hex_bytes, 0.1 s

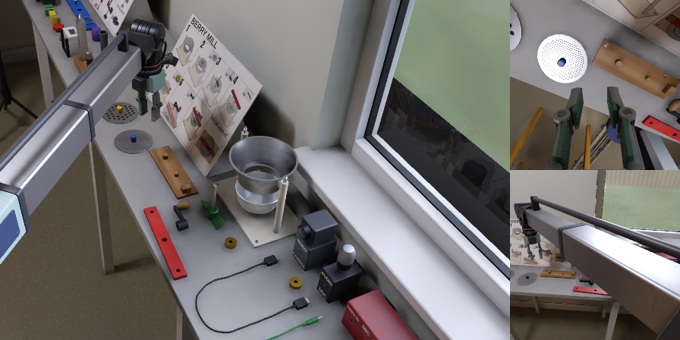R -193 944 1297, 0 100 0, 84 0 -54, 31. Camera 1089, 6 65 75, 100 -9 0

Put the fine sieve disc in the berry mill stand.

7EB73C8D68008008D560C
